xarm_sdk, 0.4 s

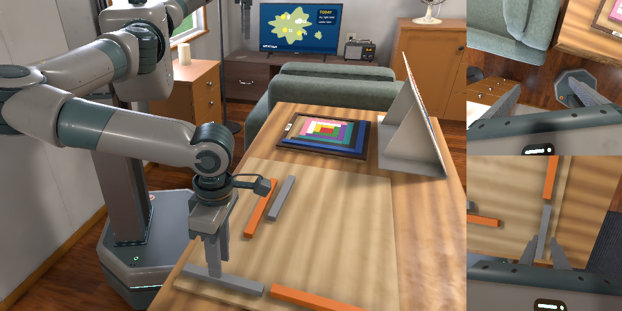R 264 -732 70, 0 0 -100, -38 -92 0, 33. L 433 359 294, 0 0 -100, 0 -100 0, 128. Base. Camera 275 -1203 595, 5 86 -51, 100 -7 -3
right.set_servo_cartesian([264.4, -732.0, 70.0, 179.8, 0.1, -22.4])
right.set_gripper_position(220)
left.set_servo_cartesian([432.8, 358.9, 293.6, -179.9, 0.1, 0.1])
left.set_gripper_position(850)
base.move(0.0, 0.0, 0.0)

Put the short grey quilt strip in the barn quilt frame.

right.set_servo_cartesian([267.9, -728.2, 36.6, 179.8, 0.1, -24.4])
left.set_servo_cartesian([432.7, 358.8, 293.7, -179.9, 0.1, 0.0])
base.move(0.1, 0.0, 0.0)
